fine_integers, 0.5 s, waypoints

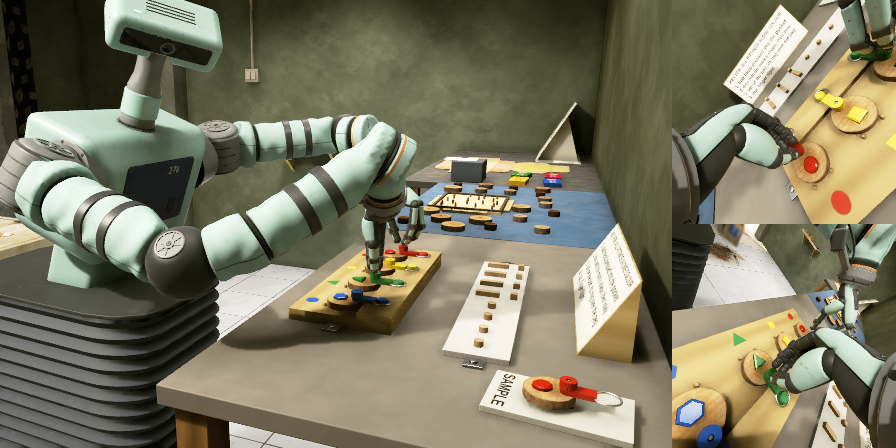R 599 -42 857, 0 0 -100, -26 97 0, 4, tips 13 31 104, 20 48 105, 6 48 105. L 597 127 857, -1 0 -100, -99 11 1, 4, tips 13 -31 104, 20 -47 105, 5 -48 105. Base. Camera 852 -848 1118, -36 91 -23, 93 37 1
59919,-4176,85664,4102,-31122,-13,434,1255,3078,10419,1962,4780,10481,574,4764,10521,59707,12741,85709,20891,-23344,-22,395,1303,-3100,10436,2014,-4726,10544,526,-4783,10515,0,0,0

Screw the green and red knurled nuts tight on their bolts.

60003,-4119,85726,11206,-29377,-9,428,1179,3027,10377,1958,4774,10481,571,4745,10512,59802,12753,85813,25925,-17837,38,368,1303,-3116,10432,2004,-4766,10531,533,-4764,10529,5,1,1
